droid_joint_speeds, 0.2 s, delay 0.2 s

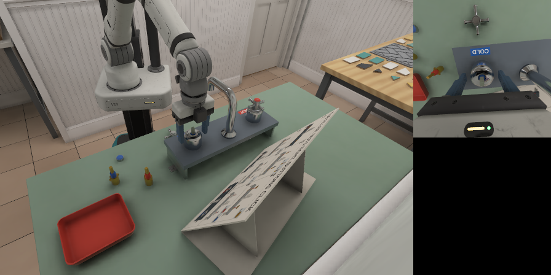R joints -27 32 88 0 60 3, 577 268 940, 0 0 -100, -42 91 0, 74. Torso joints 421. Camera 1096 201 1414, -72 15 -68, 16 99 5

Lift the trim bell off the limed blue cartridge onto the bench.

[0.00, 0.02, -0.01, 0.00, -0.01, 0.00, 0.33, 0.000]
